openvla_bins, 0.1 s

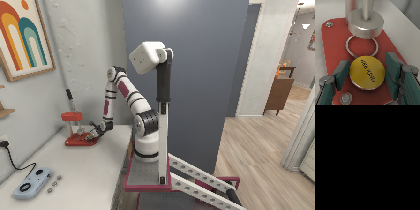R -524 235 1133, -73 38 56, 36 -49 79, 56. Camera 726, 0 -92 -40

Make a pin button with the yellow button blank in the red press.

127 128 128 128 128 128 109
